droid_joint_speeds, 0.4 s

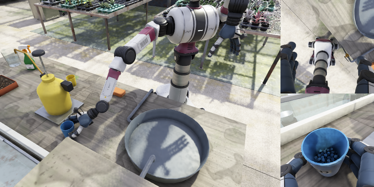R joints 77 56 23 41 -134 -35 -132, 438 -903 42, 16 -89 -42, -98 -17 0, 66, tips 0 -46 145, 23 38 146, 0 38 146, -23 38 146. L joints 153 -10 39 82 -10 -71 133, 459 -41 404, 0 0 -100, 0 -100 0, 126, tips 0 76 145, 23 -74 147, 0 -74 147, -23 -74 147. Torso joints 292. Camera 1152 -697 811, -75 22 -63, 28 96 0

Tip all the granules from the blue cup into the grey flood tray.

[-0.01, -0.01, 0.00, -0.01, 0.01, 0.01, 0.00, 0.67, 0.000, 0.012, 0.000, 0.000, -0.003, 0.000, 0.000, -0.003, 0.000, 0.000, -0.002, 0.000, 0.00, 0.00, 0.00, 0.00, 0.00, 0.00, 0.00, 0.00, 0.000, 0.000, 0.000, 0.000, 0.000, 0.000, 0.000, 0.000, 0.000, 0.000, 0.000, 0.000, 0.000]
